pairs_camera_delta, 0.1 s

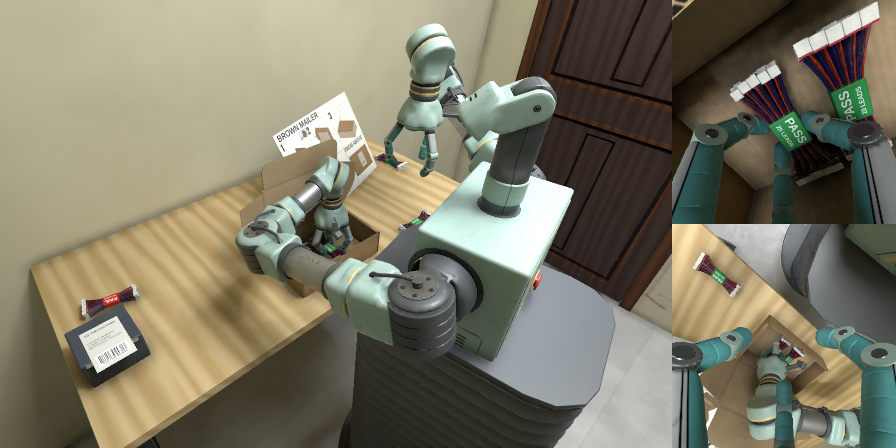R 176 -141 904, -1 79 62, -60 49 -63, 69, tips 0 -43 146, 37 21 147, -37 21 147. L -13 64 1139, -1 79 62, -75 40 -52, 29, tips 0 27 147, 18 -12 145, -16 -11 145. Base. Camera 773, 1 -79 -62

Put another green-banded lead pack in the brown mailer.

R: position x=+0 y=+0 z=+0 rotation rx=+0.1 ry=+0.0 rz=+0.0 grip=+1 thumb thumb_x=+0 thumb_y=+0 thumb_z=+0 index index_x=+1 index_y=+0 index_z=+0 middle middle_x=-1 middle_y=+0 middle_z=+0 | L: position x=+0 y=+0 z=+0 rotation rx=+0.1 ry=+0.0 rz=+0.0 grip=-15 thumb thumb_x=+0 thumb_y=-8 thumb_z=-3 index index_x=-2 index_y=+5 index_z=-1 middle middle_x=+1 middle_y=+5 middle_z=-1 | base forward=+0 left=+0 turn_left=+0.0
